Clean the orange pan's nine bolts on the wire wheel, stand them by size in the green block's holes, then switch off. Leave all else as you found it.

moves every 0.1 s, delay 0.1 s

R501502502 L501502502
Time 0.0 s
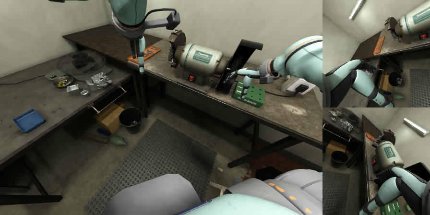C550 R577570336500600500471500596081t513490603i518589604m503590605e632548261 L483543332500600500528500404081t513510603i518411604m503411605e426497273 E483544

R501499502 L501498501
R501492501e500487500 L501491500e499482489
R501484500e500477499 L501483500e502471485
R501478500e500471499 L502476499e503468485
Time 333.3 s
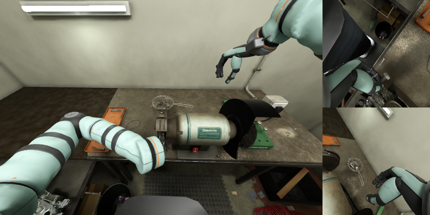C543 R556544334501600500473500596028t513519605i518559605m503559606e619536276 L495610305514548587507412547005t513469604i518452605m503451604e427577305 E502540

hold
hold
hold
hold
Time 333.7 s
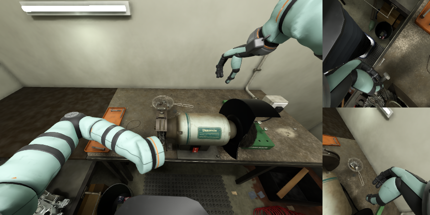C543 R556544334501600500473500596028t513519605i518559605m503559606e619536276 L495610305514548587507412547005t513469604i518452605m503451604e427577305 E502540

hold
hold
hold
hold
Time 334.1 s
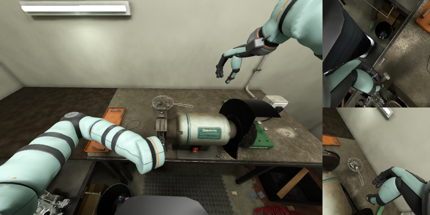C543 R556544334501600500473500596028t513519605i518559605m503559606e619536276 L495610305514548587507412547005t513469604i518452605m503451604e427577305 E502540

hold
hold
hold
hold
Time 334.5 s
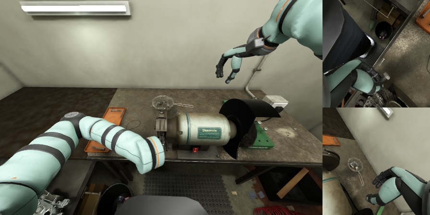C543 R556544334501600500473500596028t513519605i518559605m503559606e619536276 L495610305514548587507412547005t513469604i518452605m503451604e427577305 E502540

hold
hold
Lt502489496i500508496
hold
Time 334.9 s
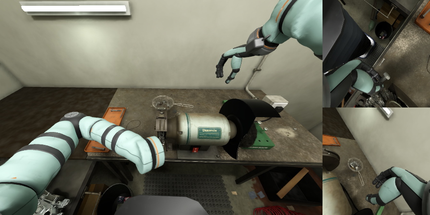C543 R556544334501600500473500596028t513519605i518559605m503559606e619536276 L495610305514548587507412547005t513469604i518452605m503451604e427577305 E502540

hold
hold
hold
hold
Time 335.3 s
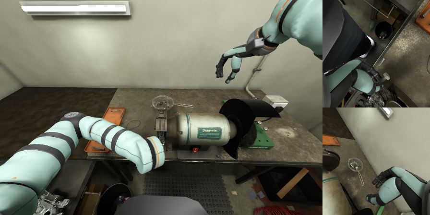C543 R556544334501600500473500596028t513519605i518559605m503559606e619536276 L495610305514548587507412547005t512470604i518453604m503451604e427577305 E502540

hold
hold
hold
hold
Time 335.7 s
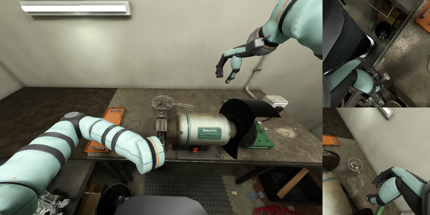C543 R556544334501600500473500596028t513519605i518559605m503559606e619536276 L495610305514548587507412547005t512470604i518453604m503451604e427577305 E502540

hold
hold
hold
hold
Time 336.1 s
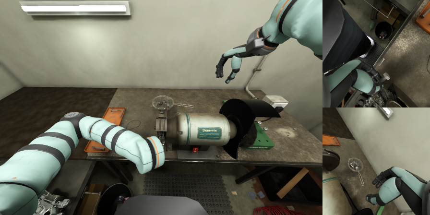C543 R556544334501600500473500596028t513519605i518559605m503559606e619536276 L495610305514548587507412547005t512470604i518453604m503451604e427577305 E502540

hold
hold
hold
hold
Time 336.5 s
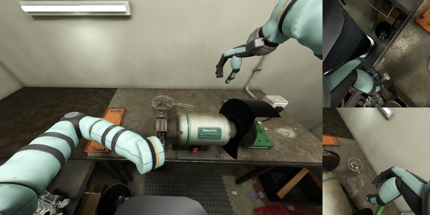C543 R556544334501600500473500596028t513519605i518559605m503559606e619536276 L495610305514548587507412547005t512470604i518453604m503451604e427577305 E502540

hold
hold
hold
hold
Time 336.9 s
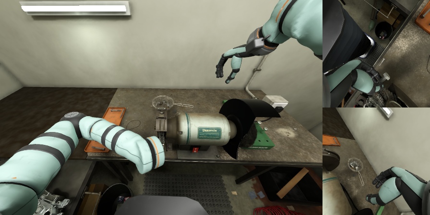C543 R556544334501600500473500596028t513519605i518559605m503559606e619536276 L495610305514548587507412547005t512470604i518453604m503451604e427577305 E502540

hold
hold
hold
hold
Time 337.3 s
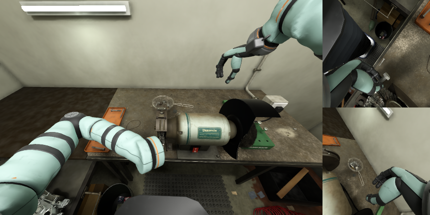C543 R556544334501600500473500596028t513519605i518559605m503559606e619536276 L495610305514548587507412547005t512470604i518453604m503451604e427577305 E502540

hold
hold
hold
hold
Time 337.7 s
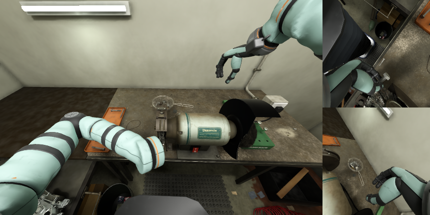C543 R556544334501600500473500596028t513519605i518559605m503559606e619536276 L495610305514548587507412547005t512470604i518453604m503451604e427577305 E502540

Lt504488496i499507498
hold
hold
hold
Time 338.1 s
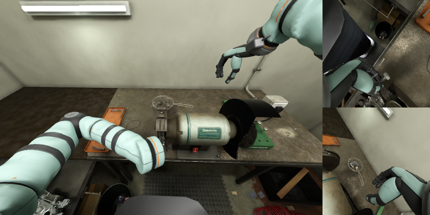C543 R556544334501600500473500596028t513519605i518559605m503559606e619536276 L495610305514548587507412547005t513470604i518452605m503451604e427577305 E502540

hold
hold
hold
hold
